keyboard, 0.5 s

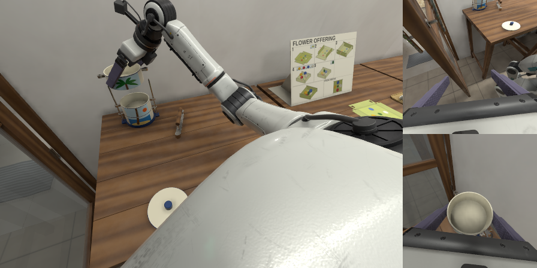R -270 266 552, -66 71 25, 36 0 93, 119. L -384 383 -243, -7 71 70, 100 0 9, 128. Base. Head -50 45. Camera 1298, 0 71 70, 100 0 0

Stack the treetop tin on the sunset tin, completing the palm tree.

R> a11 f8 w33 e2 x10
